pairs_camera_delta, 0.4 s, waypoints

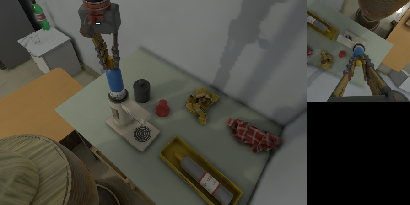R -138 -133 604, -1 57 82, -99 -13 8, 20. Camera 801, 2 -58 -81

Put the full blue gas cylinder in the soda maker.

position x=-1 y=+47 z=+66 rotation rx=+0.0 ry=-0.1 rz=+0.0 grip=-20
